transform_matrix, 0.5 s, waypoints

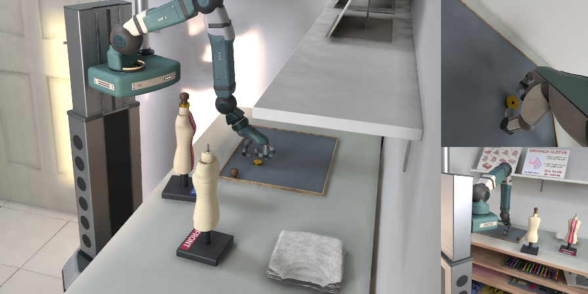R 509 211 21, 1 6 -100, 95 32 3, 25, tips 16 19 106, 16 75 107, 7 44 74. Base. Camera 1542 -1178 861, -60 68 -42, 74 67 3
matrix: -0.326 0.945 0.012 0.509 0.944 0.325 0.063 0.211 0.056 0.032 -0.998 0.021; gripper: 0.025; thumb: 0.016 0.019 0.106; index: 0.016 0.075 0.107; middle: 0.007 0.044 0.074
base: 0.000 0.000 0.000

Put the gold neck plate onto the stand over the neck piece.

matrix: -0.315 0.949 0.020 0.514 0.947 0.313 0.067 0.207 0.057 0.040 -0.998 0.003; gripper: 0.026; index: 0.016 0.075 0.108; middle: 0.007 0.044 0.073
